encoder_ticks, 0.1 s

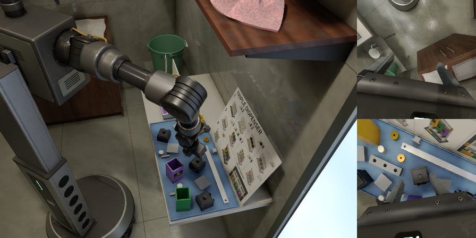R joints 61 100 -128 111 -4 -17 -84, 210 -613 942, 32 -7 -94, -21 -98 0, 66. L joints 125 36 -126 98 -73 25 147, 540 329 1261, 0 0 -100, 0 100 0, 110. Torso joints 934. Camera -493 -888 1941, 62 32 -72, 47 -88 1
2737,3185,592,3307,2001,1854,1095,66,3471,2462,613,3162,1221,2338,3716,110,934

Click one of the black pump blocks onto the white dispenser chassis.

2672,3162,600,3276,2064,1872,1096,66,3470,2461,611,3160,1224,2338,3715,110,935
